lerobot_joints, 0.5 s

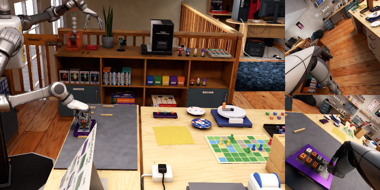R joints -30 48 12 129 29 -61 35, 387 -546 73, 6 0 -100, 95 -29 6, 4, tips 16 36 134, 17 65 135, 7 48 68, -11 47 60. L joints 74 65 -44 124 69 -97 70, 618 213 439, 0 0 -100, -100 0 0, 104, tips 9 10 133, 25 -112 135, 6 -113 135, -11 -113 131. Torso joints 768. Base. Camera 143 -1939 804, 35 86 -37, 93 -37 4
{"right_j1.pos": -29.6, "right_j2.pos": 48.4, "right_j3.pos": 11.8, "right_j4.pos": 128.9, "right_j5.pos": 29.1, "right_j6.pos": -60.8, "right_j7.pos": 35.2, "right_grip.pos": 4, "right_thumb_x.pos": 16.2, "right_thumb_y.pos": 36.3, "right_thumb_z.pos": 133.7, "right_index_x.pos": 17.4, "right_index_y.pos": 65.4, "right_index_z.pos": 134.8, "right_middle_x.pos": 7.3, "right_middle_y.pos": 48.2, "right_middle_z.pos": 67.9, "right_ring_x.pos": -10.8, "right_ring_y.pos": 46.9, "right_ring_z.pos": 60.4, "left_j1.pos": 74.4, "left_j2.pos": 64.9, "left_j3.pos": -44.0, "left_j4.pos": 124.1, "left_j5.pos": 69.4, "left_j6.pos": -96.6, "left_j7.pos": 69.7, "left_grip.pos": 100, "left_thumb_x.pos": 8.8, "left_thumb_y.pos": 10.0, "left_thumb_z.pos": 133.1, "left_index_x.pos": 24.9, "left_index_y.pos": -112.4, "left_index_z.pos": 134.9, "left_middle_x.pos": 6.5, "left_middle_y.pos": -112.6, "left_middle_z.pos": 135.3, "left_ring_x.pos": -11.3, "left_ring_y.pos": -113.2, "left_ring_z.pos": 131.3, "t1.pos": 767.8, "forward.pos": 0.0, "left.pos": 0.0, "turn_left.pos": 0.0}

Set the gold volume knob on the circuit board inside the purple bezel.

{"right_j1.pos": -29.7, "right_j2.pos": 46.9, "right_j3.pos": 11.7, "right_j4.pos": 127.7, "right_j5.pos": 26.7, "right_j6.pos": -60.7, "right_j7.pos": 35.9, "right_grip.pos": 0, "right_thumb_x.pos": 20.3, "right_thumb_y.pos": 65.3, "right_thumb_z.pos": 121.7, "right_index_x.pos": 21.9, "right_index_y.pos": 38.0, "right_index_z.pos": 121.9, "right_middle_x.pos": 7.3, "right_middle_y.pos": 48.0, "right_middle_z.pos": 68.2, "right_ring_x.pos": -10.8, "right_ring_y.pos": 47.0, "right_ring_z.pos": 60.4, "left_j1.pos": 74.4, "left_j2.pos": 64.9, "left_j3.pos": -44.0, "left_j4.pos": 124.1, "left_j5.pos": 69.4, "left_j6.pos": -96.6, "left_j7.pos": 69.7, "left_grip.pos": 100, "left_thumb_x.pos": 8.8, "left_thumb_y.pos": 10.0, "left_thumb_z.pos": 133.1, "left_index_x.pos": 24.9, "left_index_y.pos": -112.4, "left_index_z.pos": 134.9, "left_middle_x.pos": 6.5, "left_middle_y.pos": -112.6, "left_middle_z.pos": 135.3, "left_ring_x.pos": -11.3, "left_ring_y.pos": -113.2, "left_ring_z.pos": 131.3, "t1.pos": 767.8, "forward.pos": 0.1, "left.pos": 0.1, "turn_left.pos": 0.0}
